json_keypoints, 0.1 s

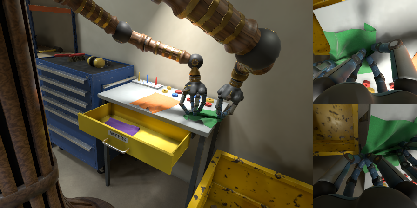R 782 -279 897, -4 14 -99, 48 87 10, 0, tips 0 -10 179, 8 0 180, 0 10 180, -12 3 178. L 719 -149 882, 2 -17 -98, -76 64 -12, 34, tips 0 39 177, 10 2 184, -1 -14 181, -19 -1 180. Base. Camera -140 -637 1342, 67 62 -41, 70 -71 8
{"right": {"points": [786.8, -296.5, 1015.6, 776.8, -288.1, 895.9, 786.5, -270.7, 898.0], "thumb": [0.0, -9.9, 179.2], "index": [8.1, 0.0, 180.2], "middle": [-0.3, 9.7, 180.1], "ring": [-12.3, 3.4, 177.8]}, "left": {"points": [717.2, -127.8, 999.9, 698.7, -131.6, 878.4, 739.5, -165.7, 885.1], "thumb": [0.0, 38.9, 176.6], "index": [9.8, 2.1, 183.6], "middle": [-0.8, -14.3, 181.4], "ring": [-19.4, -1.5, 179.7]}, "base": [0.0, 0.0, 0.000]}

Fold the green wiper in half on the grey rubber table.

{"right": {"points": [787.3, -296.7, 1015.5, 777.2, -288.3, 895.8, 786.9, -270.9, 897.8], "thumb": [0.0, 16.9, 160.9], "index": [-30.0, 0.0, 149.1], "middle": [-0.3, -28.8, 149.4], "ring": [20.9, 0.5, 152.6]}, "left": {"points": [715.9, -126.3, 993.1, 709.8, -140.5, 873.7, 725.0, -153.3, 876.1], "thumb": [0.0, 20.1, 169.1], "index": [-26.0, 0.3, 152.7], "middle": [-0.3, 22.5, 154.8], "ring": [15.4, -0.4, 157.1]}, "base": [0.0, -0.1, 0.000]}
